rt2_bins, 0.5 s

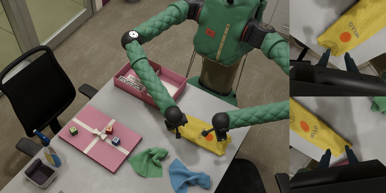R 789 111 864, -37 0 -93, 74 -60 -30, 45. L 716 315 864, -27 0 -96, -72 -67 20, 45. Base. Camera 1670 474 2324, -51 -34 -79, -56 83 1

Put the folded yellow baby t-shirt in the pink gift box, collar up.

0 123 150 127 112 108 77 150 110 108 128 137 100 182 150 128 128 128
